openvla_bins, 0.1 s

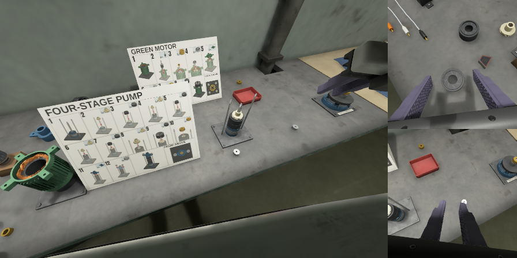R 386 -111 398, 14 6 99, 97 21 -15, 28. L -717 264 367, -51 45 74, 19 -78 60, 84. Base. Camera 529, 0 -61 -79

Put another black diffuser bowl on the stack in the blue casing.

128 128 128 128 128 128 56 126 131 132 128 128 128 168 128 128 128
